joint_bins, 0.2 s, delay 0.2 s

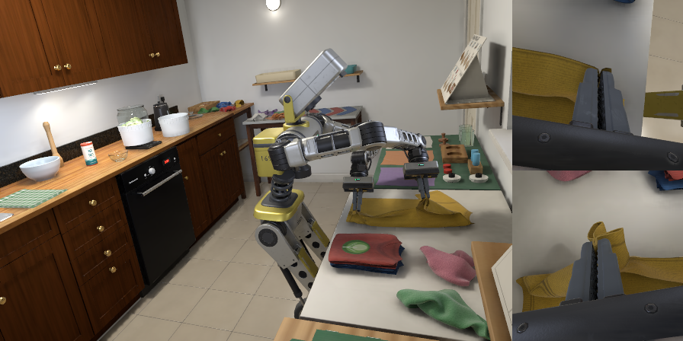R joints 101 -4 -118 68 -94 105 -35, 503 -89 923, 14 -68 -72, -98 -20 0, 3. L joints 63 29 -90 128 57 -50 9, 266 -82 865, -1 -70 -72, -100 1 0, 3. Torso joints 370. Base. Camera 479 -1436 1501, -39 87 -31, 92 36 -14

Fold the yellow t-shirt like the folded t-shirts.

129 129 128 128 129 129 128 1 127 128 128 128 127 129 128 3 128 128 128 128
